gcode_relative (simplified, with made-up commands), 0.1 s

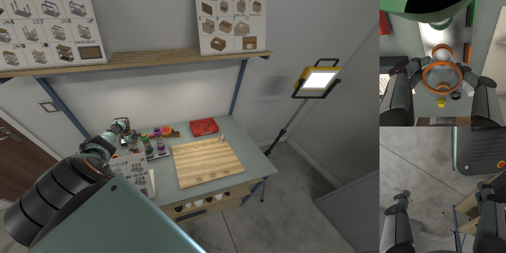R 74 -277 641, 14 -4 -99, 5 100 -4, 126, tips 0 -75 146, 12 74 147, -12 74 147. L 349 713 954, 0 0 -100, -70 -71 0, 42, tips 0 30 145, 12 -29 146, -12 -29 146. Base. Head 35 43. Camera 118 50 1699, 60 42 -69, 57 -82 0

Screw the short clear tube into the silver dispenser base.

T2 G91 G1 X0.0 Y0.0 Z0.0 A0.0 B0.0 C-2.0 S28.3
T2 M100 (thumb) 0.0 13.0 4.0
T2 M100 (index) 0.0 -9.0 2.0
T2 M100 (middle) 0.0 -9.0 2.0
